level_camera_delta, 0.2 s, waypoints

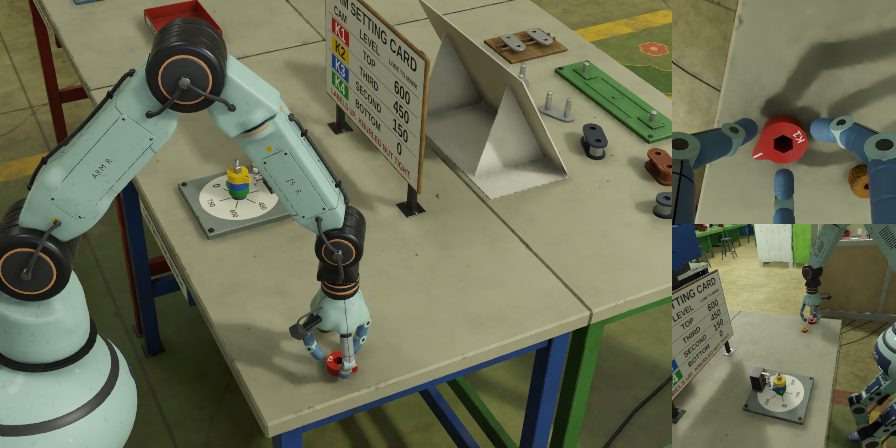R 7 1169 1156, -1 100 0, -24 0 97, 51, tips 0 -33 147, 29 17 146, -29 17 147. Base. Camera 1194, 0 61 79, 100 0 0

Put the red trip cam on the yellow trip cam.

R499506500500500500487t500505500i496498500m504497500
